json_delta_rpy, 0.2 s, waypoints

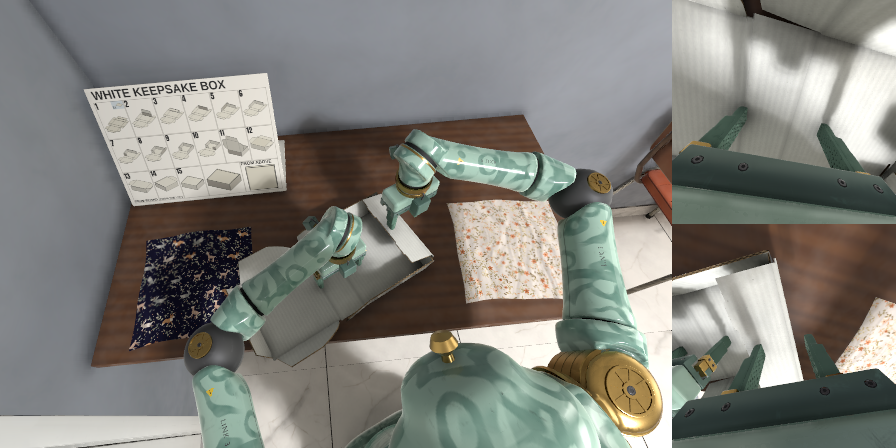R 560 -215 100, -1 0 -100, 7 -100 0, 54. L 541 -39 15, 2 0 -100, 8 -100 0, 96. Base. Camera 270 90 764, 45 -21 -87, -46 -89 -2

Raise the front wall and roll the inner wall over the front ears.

{"right": {"position": {"x": 2.1, "y": 0.7, "z": -5.9}, "rotation": {"roll": -0.2, "pitch": 0.2, "yaw": 0.1}, "grip": 0.50}, "left": {"position": {"x": 0.7, "y": 1.0, "z": -13.7}, "rotation": {"roll": 0.5, "pitch": 0.1, "yaw": -0.1}}, "base": {"forward": -0.1, "left": 0.0, "turn_left": 0.0}}
